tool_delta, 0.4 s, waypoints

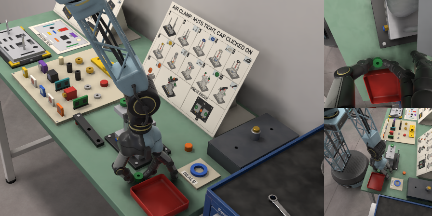R -29 958 979, -1 100 4, 93 0 38, 22, tips 0 -25 175, 30 95 176, 0 20 177, -30 95 176. Base. Camera 981, 2 60 80, 100 -4 0

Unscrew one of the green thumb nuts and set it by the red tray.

R500500501500500500504t500498500i500501500m500503500r500501500 B500500500
